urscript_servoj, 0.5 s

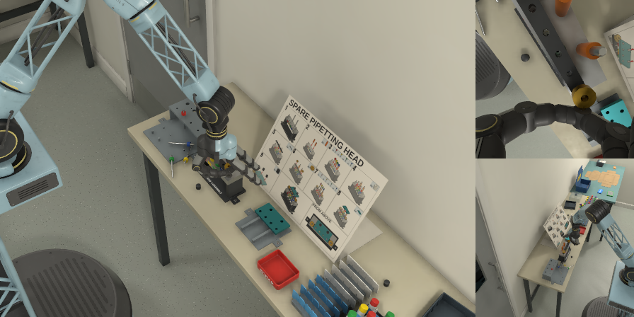R joints -1 39 -38 114 37 39 -27, 579 -287 117, 0 0 -100, 83 -56 0, 0, tips 0 -10 157, 30 114 166, 0 6 160, -30 117 163. Torso joints 518. Base. Camera -87 -1351 1509, 39 57 -72, 82 -57 0
servoj([-0.0108, 0.6721, -0.6557, 1.9950, 0.6456, 0.6881, -0.4638])
rq_move(255)
set_thumb([0.000, -0.010, 0.157])
set_index([0.030, 0.114, 0.166])
set_middle([0.000, 0.006, 0.160])
set_ring([-0.030, 0.117, 0.163])
set_torso([0.518])
set_base([0.000, 0.000, 0.0000])

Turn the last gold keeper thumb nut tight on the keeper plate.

servoj([0.0250, 0.7744, -0.6594, 1.7966, 0.6405, 0.7972, -0.4203])
set_thumb([0.000, 0.001, 0.150])
set_index([0.030, 0.104, 0.172])
set_middle([0.000, -0.015, 0.146])
set_ring([-0.030, 0.102, 0.174])
